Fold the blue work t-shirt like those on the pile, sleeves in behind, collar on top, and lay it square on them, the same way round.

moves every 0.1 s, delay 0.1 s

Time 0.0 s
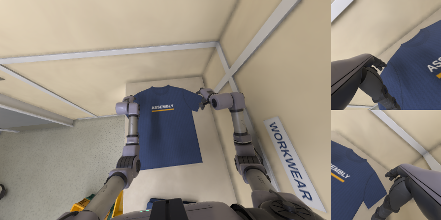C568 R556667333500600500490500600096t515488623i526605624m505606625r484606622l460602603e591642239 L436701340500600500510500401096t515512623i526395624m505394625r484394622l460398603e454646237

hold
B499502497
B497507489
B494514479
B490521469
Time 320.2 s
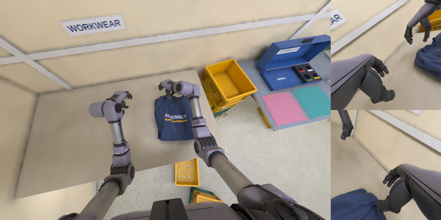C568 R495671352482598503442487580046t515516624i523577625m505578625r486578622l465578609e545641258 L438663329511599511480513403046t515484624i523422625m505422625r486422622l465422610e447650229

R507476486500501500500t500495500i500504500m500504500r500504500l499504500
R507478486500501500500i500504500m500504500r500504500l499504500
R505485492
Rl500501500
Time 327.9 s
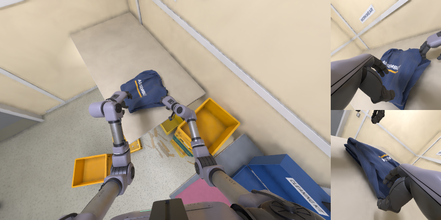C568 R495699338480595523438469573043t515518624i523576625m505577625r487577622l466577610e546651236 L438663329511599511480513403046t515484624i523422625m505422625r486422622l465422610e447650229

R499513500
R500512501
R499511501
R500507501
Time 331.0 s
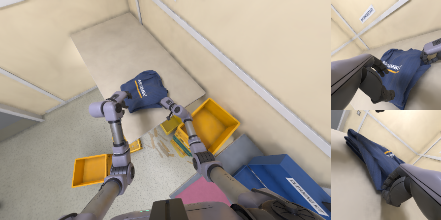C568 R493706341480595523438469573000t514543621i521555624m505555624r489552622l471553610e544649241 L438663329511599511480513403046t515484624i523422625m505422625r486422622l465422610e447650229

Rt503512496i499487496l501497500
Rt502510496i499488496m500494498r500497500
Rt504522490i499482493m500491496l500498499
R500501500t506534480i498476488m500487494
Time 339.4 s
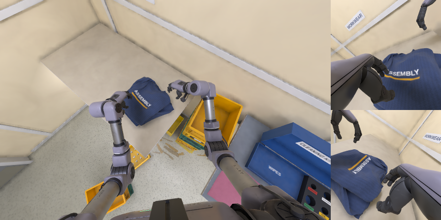C568 R511662342486599500435491576052t515513624i523580625m505581625r486580622l465581610e561644255 L437663329511599511480513403046t515484624i523422625m505422625r486422622l465422610e450650228

B520563442
B518558446
B517554451
B516550455
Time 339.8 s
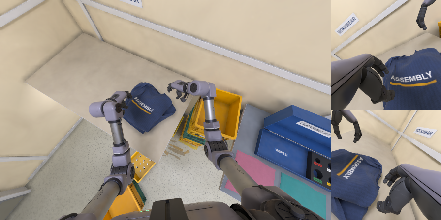C568 R511662342486599500435491576052t515513624i523580625m505581625r486580622l465581610e560644255 L438663329511599511480513403046t515484624i523422625m505422625r486422622l465422610e449650228

B513543461
B510534468
B507526476
B505517484
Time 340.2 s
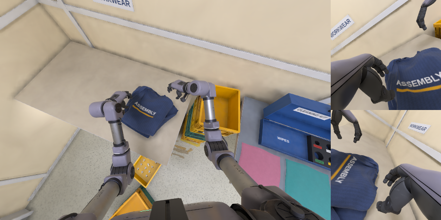C568 R511662342486599500435491576052t515513624i523580625m505581625r486580622l465581610e558644254 L438663329511599511480513403046t515484624i523422625m505422625r486422622l465422610e447650229

B502508493
B501505495
B501512487
B502524476
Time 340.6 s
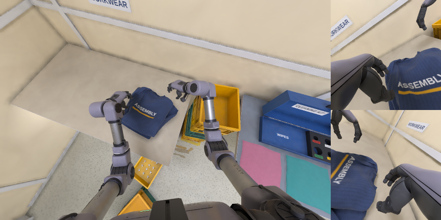C568 R511662342486599500435491576052t515513624i523580625m505581625r486580622l465581610e558644255 L438663329511599511480513403046t515484624i523422625m505422625r486422622l465422610e447650229

B504535465
B505544455
B506551447
B507558441
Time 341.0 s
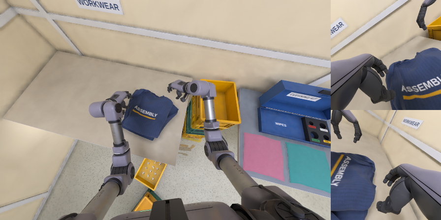C568 R511662342486599500435491576052t515513624i523580625m505581625r486580622l465581610e560644256 L438663329511599511480513403046t515484624i523422625m505422625r486422622l465422610e449650228

B509562437
B510565433
B509565433
B509565432
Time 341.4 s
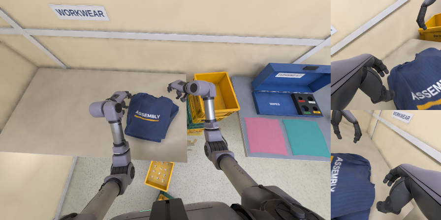C568 R511662342486599500435491576052t515513624i523580625m505581625r486580622l465581610e558644254 L438663329511599511480513403046t515484624i523422625m505422625r486422622l465422610e447650229

B508562436
B508557440
B507550447
B506544454
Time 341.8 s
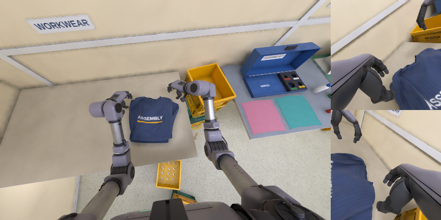C568 R511662342486599500435491576052t515513624i523580625m505581625r486580622l465581610e560644256 L437663329511599511480513403046t515484624i523422625m505422625r486422622l465422610e449650228

B504536464
B502525475
B501514485
hold
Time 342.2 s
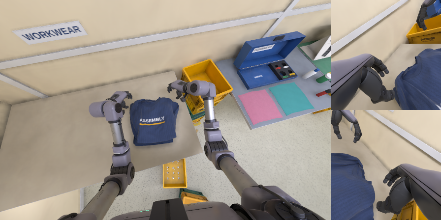C568 R511662342486599500435491576052t515513624i523580625m505581625r486580622l465581610e559644255 L437663329511599511480513403046t515484624i523422625m505422625r486422622l465422610e447650229

hold
hold
hold
hold
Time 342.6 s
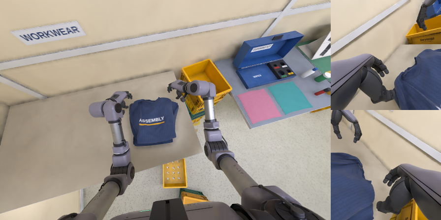C568 R511662342486599500435491576052t515513624i523580625m505581625r486580622l465581610e558644255 L438663329511599511480513403046t515484624i523422625m505422625r486422622l465422610e447650229

hold
R495508505499502500500 L502506505498499500500t500501500i500499500m500499500r500499500
R489516509499504501500m500499500l500499500 L503512511497497499500t500502500r500498500l500499500
R487519511499505501500 L503514513497497499500i500499500m500499500
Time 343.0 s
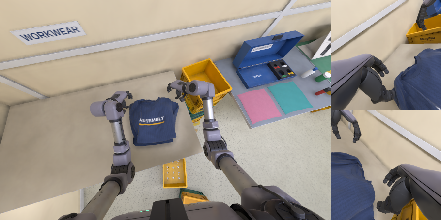C568 R509666344485599500438491578052t515513624i523580625m505580625r486580622l465581610e556644255 L438666331512599509482511402048t515485624i523422625m505422625r486421622l465421610e448649231

R488519510498505501500 L502513512496497500500i500498500m500499500l500498500
R490519509498505500500 L503514511496497500500t500501500m500499500r500499500
R490517509499505501500t500501500 L503513510497497499500t500501500m500498500r500499500
R491517508499505501500 L502513509497496499500t500502500i500499500r500499500l500499500
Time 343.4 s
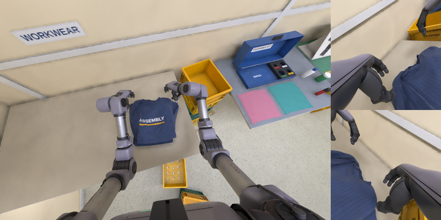C568 R504673348485599498443493582052t515513624i523580625m505580625r486580622l465580610e552643256 L439671335512599504485506401050t515486624i523420625m505421625r486420622l465420610e449648235

R492516507499505501500 L502512508496496500500i500499500r500499500
R494515506499505501500 L502512507496497500500i500499500m500499500r500498500l500498500
R495516505499505500500r500499500 L502513506497497499500t500501500i500499500m500499500
R496515503499505500500i500499500 L501512504497497499500t500501500i500498500m500498500
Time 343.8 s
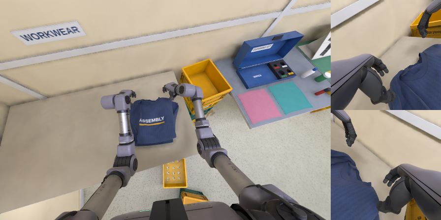C568 R501681351483599497450494586051t515514624i523580625m505580625r486580622l465580610e548642257 L440678339513599499491500400053t515487624i524419625m505419625r486418622l465418610e450646239

R498514502499505501500 L500512502497497500500t500501500m500499500r500499500
R499515501 L500513501498498500500i500499500
R500516499 L501513500
R500515499 L500513500
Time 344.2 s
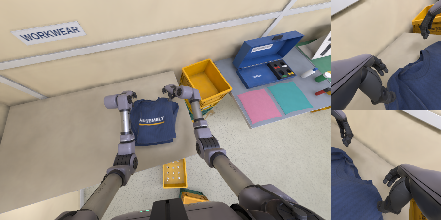C568 R500687352482598497454495589051t515514624i523579625m505580625r486579622l465580610e548642257 L441683339514599496494497400055t515488624i524418625m505418625r486417622l465417610e450645240

R500516500 L500515500
R500515500 L500514500
R500514500 L500513500
R500513500 L500512500
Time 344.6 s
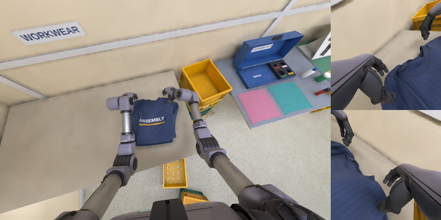C568 R500693352482598497454495589050t515514624i523579625m505580625r486579622l465580610e548642257 L441689339514599496494497400055t515488624i524418625m505418625r486417622l465417610e450646239

R500511500 L500510500
R500507500 L499507500
R500507499 L499505499
R500507498 L500502499
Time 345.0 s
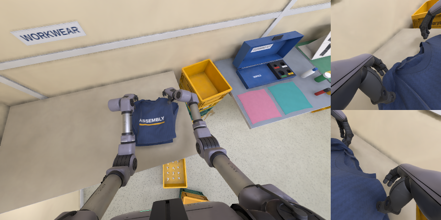C568 R500696352482598496454495589052t515512624i523579625m505580625r486579622l465580610e548642258 L440693339514599496494497400055t515488624i524418625m505418625r486417622l465417610e450646239

Rt499503501
hold
Ri500499500m500498500r500498500l500499500 Lt500498500i500502500m500502500r500502500
R500507497t500505500i500498500m500499500r500496500l501496500 Lt500495500m500501500r500505500l501503500
